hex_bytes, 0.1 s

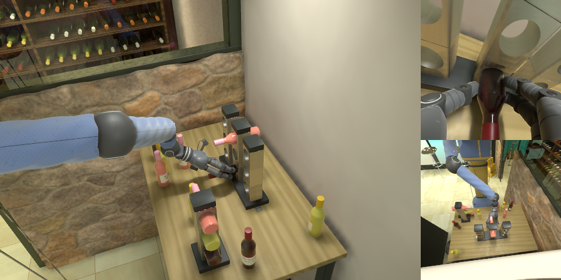R -2 931 989, 83 56 5, 28 -34 -90, 38, tips 0 -31 176, 15 29 177, -15 31 178. Base. Camera 1010, -5 61 79, 100 8 0

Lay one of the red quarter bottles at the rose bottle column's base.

7F28008158097E07FDD898007C2814800834815800839814800800800
